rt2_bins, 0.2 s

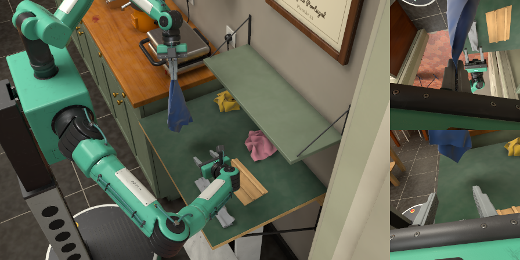R 490 -250 192, -1 93 -37, 100 1 -1, 60. L 489 -21 430, -21 -42 -88, 90 -43 -1, 2. Base. Camera 25 -1251 1504, 28 63 -72, 89 -45 -5

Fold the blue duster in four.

0 128 128 128 128 128 128 116 128 128 128 128 128 128 255 128 128 128
